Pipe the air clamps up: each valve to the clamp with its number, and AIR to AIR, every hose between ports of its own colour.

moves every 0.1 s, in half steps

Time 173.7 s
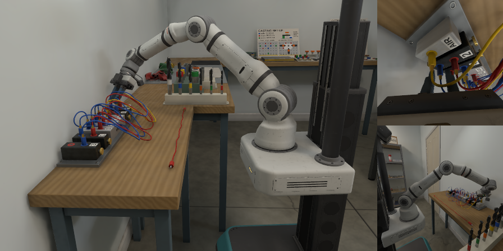C518 R415577571460576448579500438023e512503554

R551414558510496497500
R567408561521492493500
R583416554538488485500
R596436540551484480500
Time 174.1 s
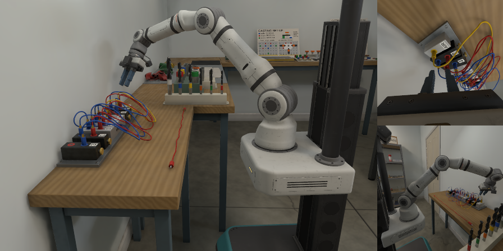C518 R428560583466584458582504443023e521494553

R604454526557482479500
R606474513556482477500
R606486504556482477500
R603494499556482477500
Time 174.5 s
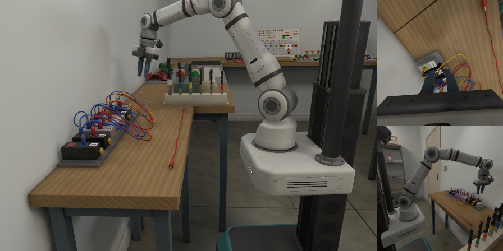C518 R450553587483598491589512456023e535480541

R604500496557480479500
R603506495556480477500
R602510493556482477500
R602518493556482477500
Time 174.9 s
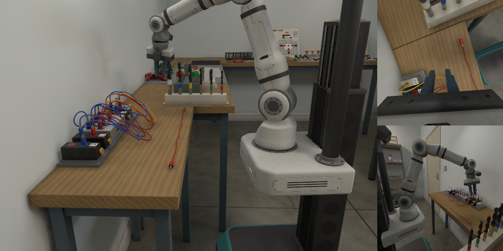C518 R471554586496596528595512473023e550471527

R604528496557482479500
R596550503556482477500
R580578512554482478500
R554598518546484481500
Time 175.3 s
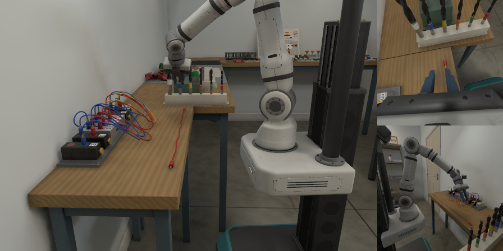C518 R490564587503577563599505489023e559468520

R528602521536488486500
R509590520523492492500
R503572517
R501546511
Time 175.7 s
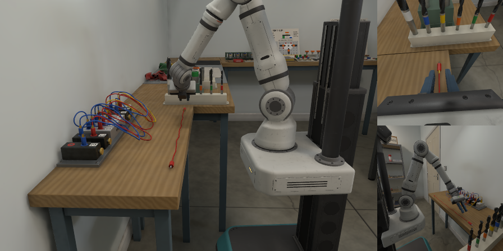C518 R494582591504564576600499496023e545472525

hold
hold
R500498500
hold
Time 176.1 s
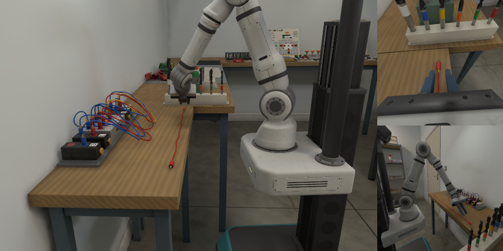C518 R494585592504564576600500495023e543473526

R498512517
R495530544502504499500
R496548558
R498552549
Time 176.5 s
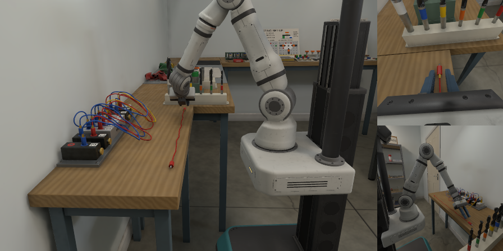C518 R493590599506564577600499494023e537476531

R503540530
R502528515
R500516504
hold
